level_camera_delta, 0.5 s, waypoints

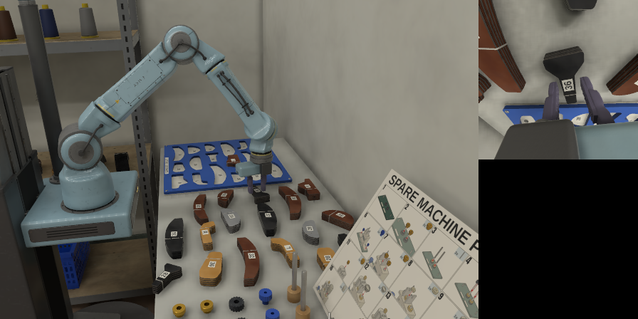R 53 556 1156, 0 100 0, -94 0 -35, 31. Base. Camera 1367, -1 37 93, 100 3 0

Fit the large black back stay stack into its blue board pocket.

R500506500 B500500500
